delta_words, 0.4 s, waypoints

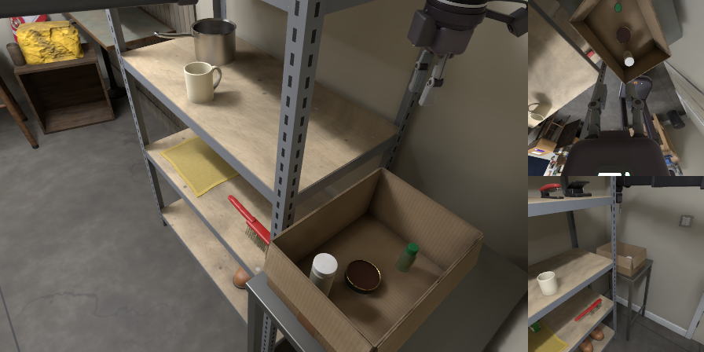R 237 251 450, -1 100 0, 8 0 -100, 26. Camera 711, 3 69 72, 100 -4 0

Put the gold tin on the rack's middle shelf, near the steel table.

R down 101
